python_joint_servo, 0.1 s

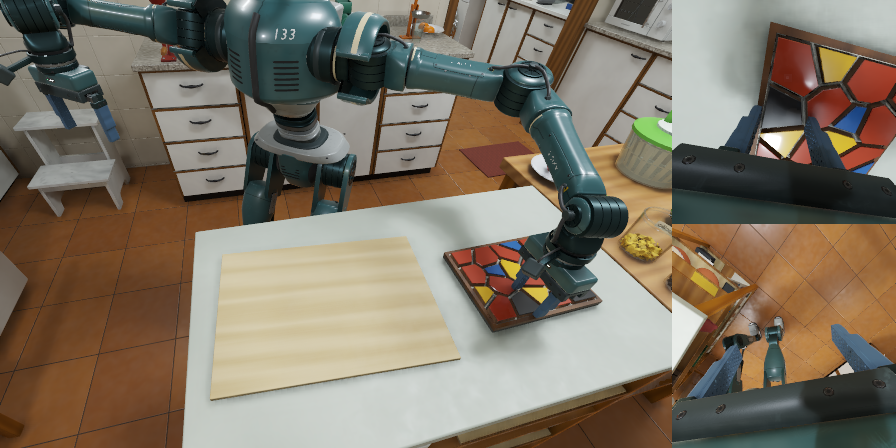R joints 108 63 -93 118 -76 98 -125, 385 -263 1082, 0 0 -100, 0 -100 0, 110. L joints 78 94 -93 74 -85 76 -74, 313 663 918, 1 -1 -100, -80 -60 0, 53. Torso joints 420. Base. Camera 792 432 1441, -68 -24 -69, -37 93 5
right.servo_j([1.893, 1.100, -1.627, 2.054, -1.333, 1.707, -2.175])
right.gripper.move(0.110)
left.servo_j([1.362, 1.645, -1.615, 1.284, -1.476, 1.330, -1.296])
left.gripper.move(0.053)
torso.move(0.420)
base.move(0.000, 0.000, 0.000)

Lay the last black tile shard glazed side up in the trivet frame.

left.servo_j([1.366, 1.649, -1.606, 1.288, -1.480, 1.343, -1.294])
left.gripper.move(0.062)
